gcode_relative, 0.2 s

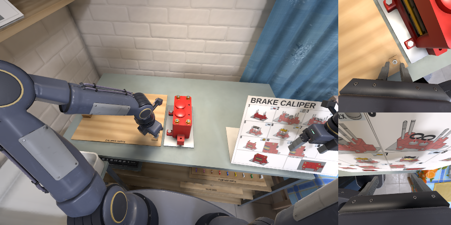R 382 -420 967, 0 1 -100, 12 -99 -1, 92. L 386 160 876, 15 -7 -99, -46 -89 0, 29. Base. Head 12 50. Camera 47 15 1462, 62 13 -77, 20 -98 0

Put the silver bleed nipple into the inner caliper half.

T2 G91 G1 X-0.1 Y-0.4 Z-17.9 A0.1 B0.1 C2.2 S29.0
